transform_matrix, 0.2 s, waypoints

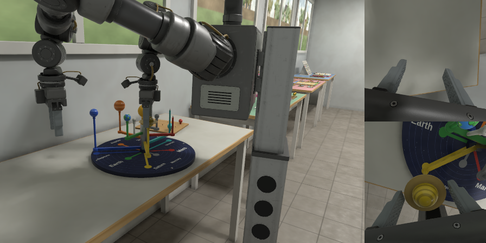R 321 84 199, 0 0 -100, 30 -95 0, 77. L 474 371 230, 0 0 -100, -77 64 0, 65. Base. Camera -93 995 469, 29 -92 -26, -95 -30 3
right matrix: 0.954 0.298 -0.002 0.321 0.298 -0.954 0.002 0.084 -0.001 -0.002 -1.000 0.199; gripper: 0.077
left matrix: -0.639 -0.770 -0.003 0.474 -0.770 0.639 0.001 0.371 0.002 0.003 -1.000 0.230; gripper: 0.065
base: 0.000 0.000 0.000

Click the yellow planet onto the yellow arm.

right matrix: 0.953 0.302 -0.003 0.319 0.302 -0.953 -0.001 0.085 -0.004 0.000 -1.000 0.200
left matrix: -0.639 -0.769 -0.002 0.474 -0.769 0.639 0.001 0.372 0.001 0.002 -1.000 0.231
